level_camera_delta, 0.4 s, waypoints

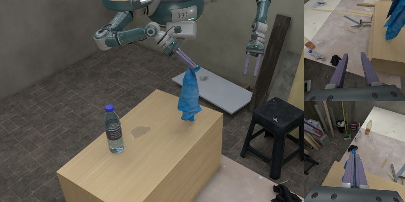R 111 826 1346, 71 65 -28, -37 0 -93, 2. L 389 966 1476, -29 64 -71, -92 0 39, 34. Camera 1549, -5 59 80, 100 8 0

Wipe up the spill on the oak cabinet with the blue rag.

R500500500500500500502
